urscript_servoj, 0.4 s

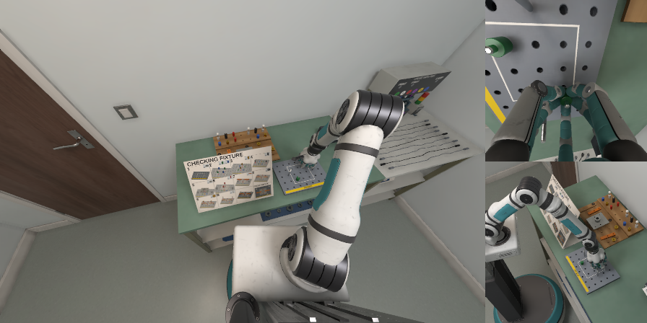R joints 20 42 106 0 19 18, 590 -194 54, 19 -7 -98, 77 -61 20, 13, tips 0 -16 145, 14 -5 145, 8 11 145, -9 11 145, -14 -5 145. Torso joints 774. Base. Camera 16 186 861, 59 0 -81, 0 -100 0
servoj([0.3512, 0.7387, 1.8538, -0.0002, 0.3385, 0.3173])
rq_move(234)
set_thumb([0.000, -0.016, 0.145])
set_index([0.014, -0.005, 0.145])
set_middle([0.008, 0.011, 0.145])
set_ring([-0.009, 0.011, 0.145])
set_little([-0.014, -0.005, 0.145])
set_torso([0.774])
set_base([0.000, 0.000, 0.0000])

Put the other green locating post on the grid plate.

servoj([0.3505, 0.7667, 1.8153, -0.0096, 0.3834, 0.3264])
rq_move(239)
set_thumb([0.000, 0.006, 0.130])
set_index([-0.017, 0.004, 0.120])
set_middle([-0.009, -0.013, 0.123])
set_ring([0.010, -0.014, 0.121])
set_little([0.014, 0.005, 0.122])
